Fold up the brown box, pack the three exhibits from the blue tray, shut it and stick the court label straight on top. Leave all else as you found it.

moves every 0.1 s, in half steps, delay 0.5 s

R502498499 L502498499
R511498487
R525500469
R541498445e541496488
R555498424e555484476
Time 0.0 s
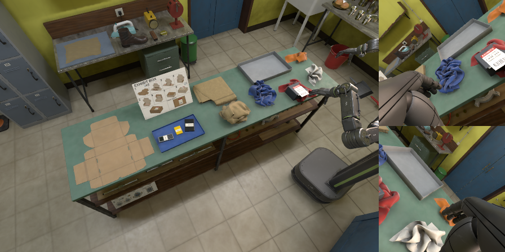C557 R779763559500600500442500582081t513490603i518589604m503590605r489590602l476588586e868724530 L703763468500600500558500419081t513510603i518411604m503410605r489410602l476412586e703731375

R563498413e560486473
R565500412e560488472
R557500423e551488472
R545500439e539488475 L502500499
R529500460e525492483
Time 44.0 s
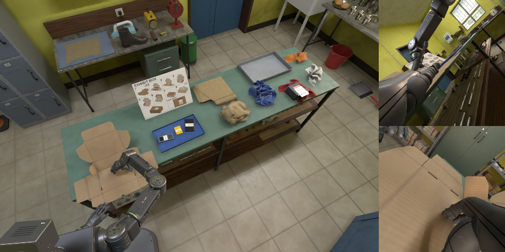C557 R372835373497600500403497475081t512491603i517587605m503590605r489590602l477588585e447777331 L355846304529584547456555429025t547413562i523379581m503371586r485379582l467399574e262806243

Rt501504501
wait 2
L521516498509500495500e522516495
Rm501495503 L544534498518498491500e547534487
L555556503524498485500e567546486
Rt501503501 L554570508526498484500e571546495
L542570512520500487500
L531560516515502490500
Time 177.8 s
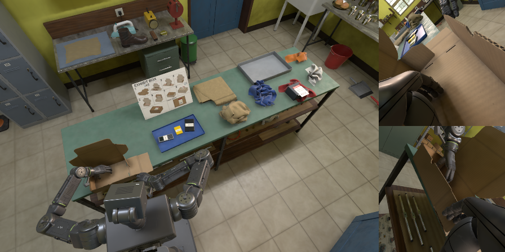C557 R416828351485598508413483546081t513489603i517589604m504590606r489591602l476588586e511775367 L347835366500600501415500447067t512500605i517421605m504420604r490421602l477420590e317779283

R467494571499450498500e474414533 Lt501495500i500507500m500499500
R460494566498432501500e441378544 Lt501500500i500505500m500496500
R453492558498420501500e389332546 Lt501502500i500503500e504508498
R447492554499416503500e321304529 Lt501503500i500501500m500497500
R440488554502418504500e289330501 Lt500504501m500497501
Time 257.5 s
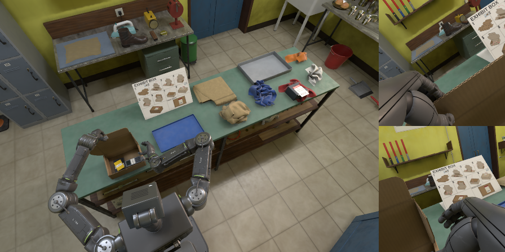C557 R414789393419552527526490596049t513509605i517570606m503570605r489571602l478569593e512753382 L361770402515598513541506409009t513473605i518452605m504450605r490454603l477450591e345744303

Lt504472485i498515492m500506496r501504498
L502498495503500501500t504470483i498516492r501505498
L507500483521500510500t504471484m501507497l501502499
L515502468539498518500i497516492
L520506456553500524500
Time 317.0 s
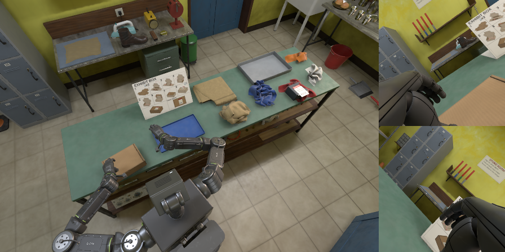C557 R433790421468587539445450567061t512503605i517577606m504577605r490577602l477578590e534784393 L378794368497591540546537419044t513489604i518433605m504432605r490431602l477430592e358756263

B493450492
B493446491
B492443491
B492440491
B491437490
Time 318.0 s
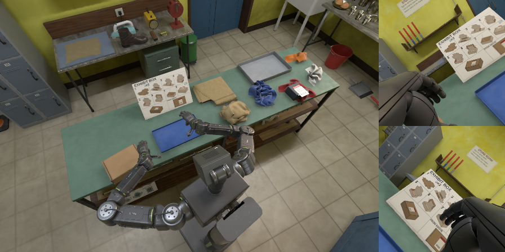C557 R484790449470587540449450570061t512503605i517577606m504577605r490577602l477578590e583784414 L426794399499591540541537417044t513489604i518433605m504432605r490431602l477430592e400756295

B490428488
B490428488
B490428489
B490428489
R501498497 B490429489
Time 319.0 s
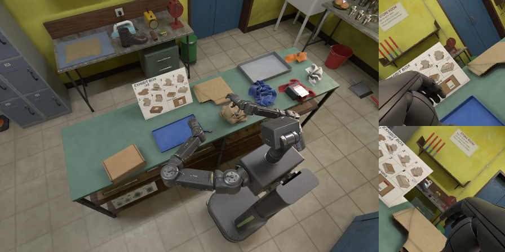C557 R567790486474587543455450574061t512503605i517577606m504577605r490577602l477578590e662784443 L505794441503592540534537413044t513489604i518433605m504432605r490431602l477430592e470756339

B492443490
B492446491
B493450492
B494454493
B495457493
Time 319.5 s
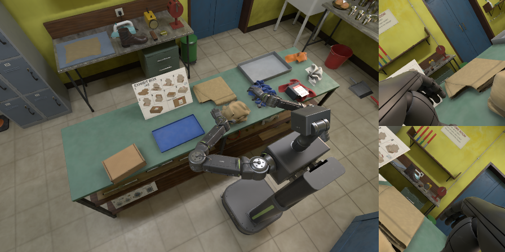C557 R604790500476587544458450576061t512503605i517577606m504577605r490577602l477578590e701784454 L540794458504592540531537412044t513489604i518433605m504432605r490431602l477430592e505756359

B495461494
B495467495
B496472495
B497476496
B498481497
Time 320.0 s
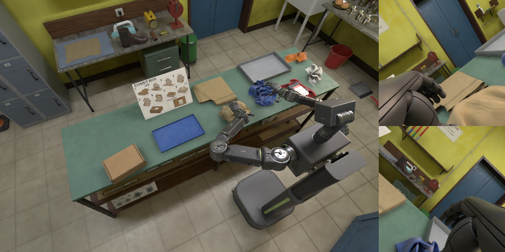C557 R640790512477587544461450577061t512503605i517577606m504577605r490577602l477578590e732784462 L575794472505592540527537411044t513489604i518433605m504432605r490431602l477430592e532756373

B498486498
B499492499
hold
hold
hold
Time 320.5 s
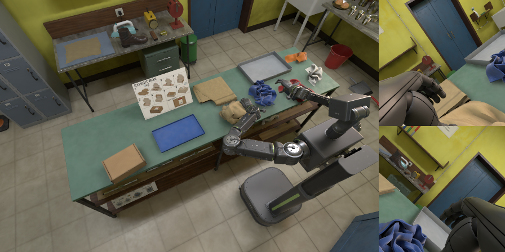C557 R660790518478587545462450578061t512503605i517577606m504577605r490577602l477578590e751784466 L594794479506592540525537411044t513489604i518433605m504432605r490431602l477430592e549756381

hold
hold
R528504484t500501500i500499500m500498500r500498500l500499501
R553508468503500501500t500503500i501500500m500499500r500496500l500496502
R586514449505500502500t501514500i500494500m500496500
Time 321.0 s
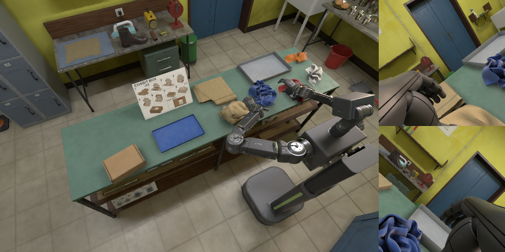C557 R664790519478587545462450578061t512503605i517577606m504577605r490577602l477578590e755784467 L598794481507592540525537411044t513489604i518433605m504432605r490431602l477430592e553756383

R609518437506500504500t500503500i500497500m500496500r500497500l500495501
R614522432506500504500t500502500i500497500m500495500r500497500
R611522436t500499500i500497500m500495500r500495500l500497500
R601520448504500503500
R595520462504500503500t500503500i500497500m500496500r500496500l500497500
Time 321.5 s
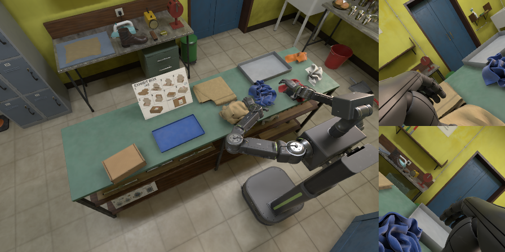C557 R667791517478586545462450578060t512504605i517577606m504576605r490575602l477577591e759783465 L598794481507592540525537411044t513489604i518433605m504432605r490431602l477430592e553756383

R591522476505498502500i500497500
R591526489t500503500i500496500m500497500r500497500l500497500
R597530504503498501500t500503500i500496500e512374476
R603532517504500503500t500503499i500498499r500497500l500497500e507404474
R613536527505500502500t501514498i500493499m500495499e503430476
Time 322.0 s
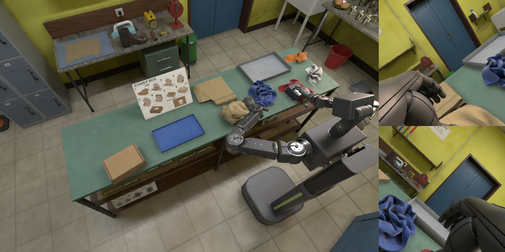C557 R690795505476584550464445576048t513510605i517571606m504569605r490569602l477571592e784767450 L598794481507591540525537411044t513489604i518433605m504432605r490431602l477430592e553756383

R616538533505500502500t500501500i500499500m500499500r500498500l500498500
R601534529504500500500t500507499i500495500m500497500
R577526523503500501500t499496500i500499500m500499500
R545514513i500499500m500499500
R521506505t500496501
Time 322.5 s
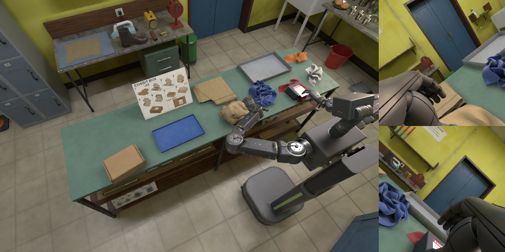C557 R710801503474581552465441573039t513514605i517566606m504565605r490565602l477567592e790738443 L598794481507591540525537411044t513489604i518433605m504432605r490431602l477430592e553756383

hold
hold
hold
hold
hold
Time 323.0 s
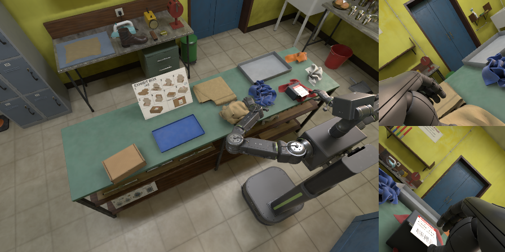C557 R730807509473579555465439571031t513518604i517561605m504562605r490563602l477565592e791732440 L598794481507592540525537411044t513489604i518433605m504432605r490431602l477430592e553756383

R499498498
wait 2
R497526508521500510500r500499500l500499500
R493554517536502517500t500502500r500498500
R490568523542500521500t500501500i500499500m500499500l500498500
R485560528536500517500t500502500i500498500m500498500r500498500l500499500
R482540534524500512500t500505499m500499500l500498500
R477522539514502506500t500502500i500498500m500498500r500498500l500499500
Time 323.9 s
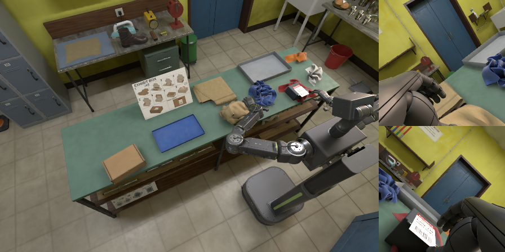C557 R730808510473579555465439571033t513516605i517562605m504562605r490563602l477565592e791732440 L598794481507592540525537411044t513489604i518433605m504432605r490431602l477430592e553756383

R477508539t500504499m500499500l500498500
R480500535t500507498i500496499m500498499r500494500l500494500
R487498523t500504500i500496500m500496500l500497500
R494498510500500500500i500496500m500496500r500494500l500496500
Rt500500501i500497500m500496500r500494500l500495500
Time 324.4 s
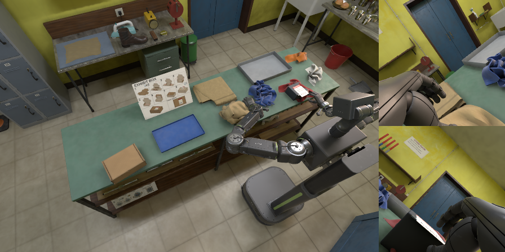C557 R728818516465560572474420554029t513519605i517560605m504561605r490561602l477563592e790755444 L598794481506592540525537411044t513489604i518433605m504432605r490431602l477430592e553756383

Rt500502500i500496500m500496500r500494500
Rt500503500i500496500m500496500r500494500l500494500
Rt500504500i500496500m500496500r500494500l500494500
Ri500496500m500496500r500494500l500494500
Rt500504500i500496500m500496500r500495499l500494500
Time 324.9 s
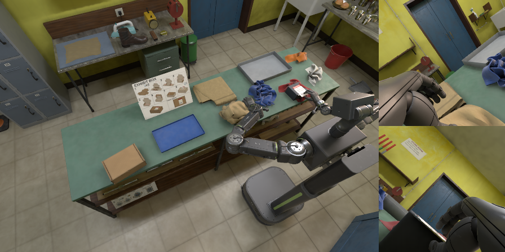C557 R724819523465558574475418552019t513525604i517556605m504557605r490555603l477558592e788761446 L598794481507592540525537411044t513489604i518433605m504432605r490431602l477430592e553756383

Rt500504500i500496500m500496500r500499499l500494499
Rt499504500i500495500m500496500
Rt499504500i501500500m500496500
Rt500504500i500501500m499500500
hold
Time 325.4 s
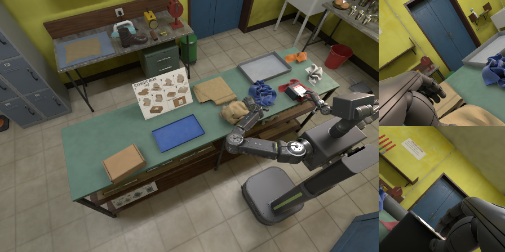C557 R724819523465557574475418552010t513528604i517550605m504551605r490547603l477549592e788761446 L598794481507592540525537411044t513489604i518433605m504432605r490431602l477430592e553756383

Rt501505498i499495499m500497499r500499500l500499500
Rt501508496i500492497m500495498
R502496499t501509496i500491497r500498499
R504480491t500510496m500494497r500498499
R509460482t501511496m501494498
R513444473t500511496i499492497
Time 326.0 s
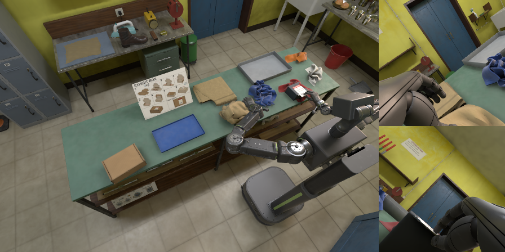C557 R724819523465557574475418552003t513533605i517548606m503549606r490546602l477543591e788761446 L598794481507592540525537411044t513489604i518433605m504432605r490431602l477430592e553756383

R517434462t501511496i499492497r500498499
R516432465i499492497r500499500
R513434469
R514436470
R515436468r500499500l500499500
R516436465
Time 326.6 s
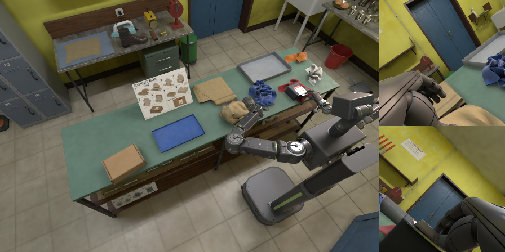C557 R725814521465558574475418552000t513536603i518545605m504545605r490545602l477543591e789756445 L598794481507592540525537411044t513489604i518433605m504432605r490431602l477430592e553756383

R516436465
R514440466
R513448469
R509466478
hold
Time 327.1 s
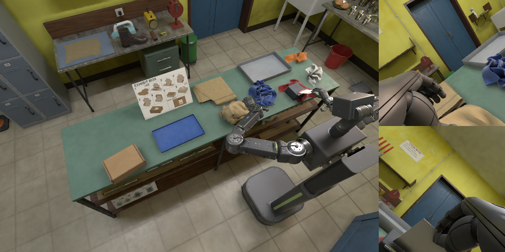C557 R729800514465558574475418552000t513536603i518545605m504545605r489543602l477542591e791739441 L598794481507592540525537411044t513489604i518433605m504432605r490431602l477430592e553756383

hold
hold
hold
B500501500
B500505500
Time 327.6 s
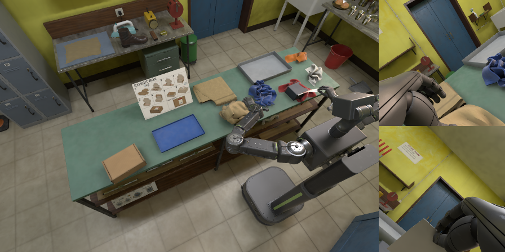C557 R732789508465558574475418552000t513536603i518545605m504545605r489543602l477542591e790724437 L598794481507591540525537411044t513489604i518433605m504432605r490431602l477430592e553756383

Rt500510496r500499500 B500510500
B500515500
B500521501
B500526501
B500531501
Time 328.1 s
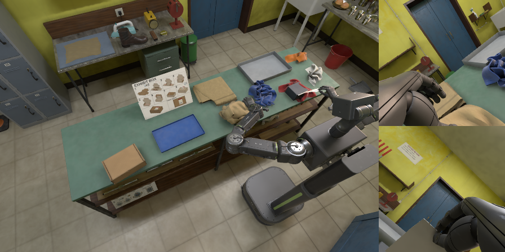C557 R732788507465558574475418552000t513536603i518545605m504545605r489543602l477542591e790723436 L598794481507592540525537411044t513489604i518433605m504432605r490431602l477430592e553756383

B500535501
B499540501
B499544501
B500548501
B500552501
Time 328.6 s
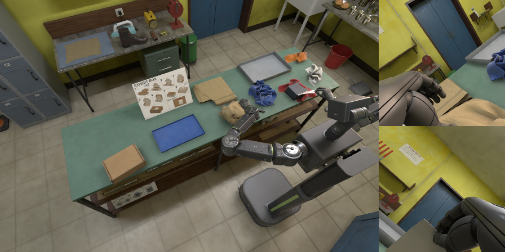C557 R723788503464558574475418552000t513536603i518545605m504545605r489542602l477542591e781723433 L589794477506592540525537411044t513489604i518433605m504432605r490431602l477430592e545756379

B500556501
B499560502
B499563502
B500565502
B500567501
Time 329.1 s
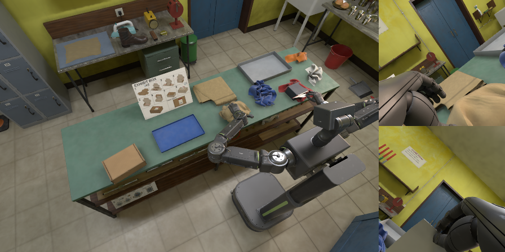C557 R702788494464557574475418552000t513536603i518545605m504545605r489542602l477542591e761723423 L569794467506592540526537411044t513489604i518433605m504432605r490431602l477430592e524756369

B499569501
B499571502
B500572502
Rt500509497i499491497m500496498r500499500 B500573502
B499574502
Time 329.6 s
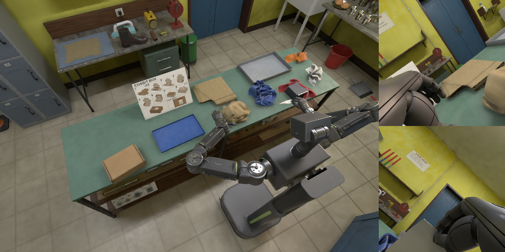C557 R671788479464557573474418551000t513536603i518545605m504545605r489542602l477542591e730723409 L538794451506591540526537411044t513489604i518433605m504432605r490431602l477430592e494756353

B499574502
B500574502
R501498497t500511496i500491496r500499500 B500573502
B499572502
B499570502
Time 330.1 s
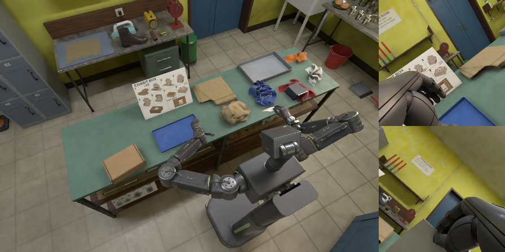C557 R635788463463558573474418551000t513536603i517545605m504545605r489542602l477542591e695723393 L502794434506591540527537411044t513489604i518433605m504432605r490431602l477430592e459756335

B500568501
B500566501
B499564502
B499561502
B500558501
